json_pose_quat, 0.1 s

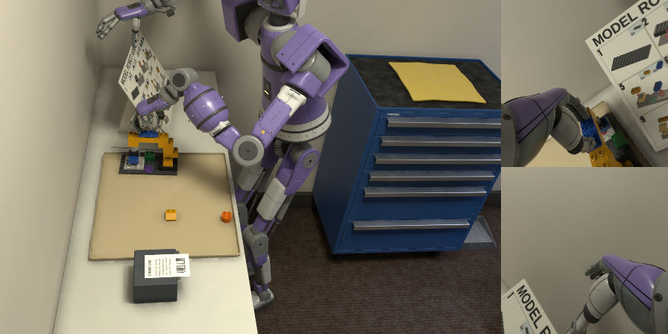R 474 -274 1207, 39 0 -92, 92 0 39, 96, tips 15 -12 123, 21 106 124, 4 106 125, -13 107 122. L 461 -16 1017, 2 0 -100, -93 36 -2, 37, tips 15 -23 124, 23 -73 125, 6 -78 125, -10 -43 57. Base. Camera 906 1318 1990, -42 -66 -62, -88 46 11
{"right": {"position": [0.474, -0.274, 1.207], "rotation": [0.141, 0.693, 0.692, 0.144], "gripper": 0.096, "thumb": [0.015, -0.012, 0.123], "index": [0.021, 0.106, 0.124], "middle": [0.004, 0.106, 0.125], "ring": [-0.013, 0.107, 0.122]}, "left": {"position": [0.461, -0.016, 1.017], "rotation": [0.005, -0.564, 0.826, -0.006], "gripper": 0.037, "thumb": [0.015, -0.023, 0.124], "index": [0.023, -0.073, 0.125], "middle": [0.006, -0.078, 0.125], "ring": [-0.010, -0.043, 0.057]}, "base": [0.000, 0.000, 0.000]}

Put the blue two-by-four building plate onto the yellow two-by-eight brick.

{"right": {"position": [0.475, -0.275, 1.206], "rotation": [0.140, 0.693, 0.692, 0.143]}, "left": {"position": [0.460, -0.015, 1.001], "rotation": [0.002, -0.564, 0.826, 0.002], "gripper": 0.023, "thumb": [0.016, -0.037, 0.121], "index": [0.023, -0.070, 0.125], "middle": [0.006, -0.070, 0.124]}}
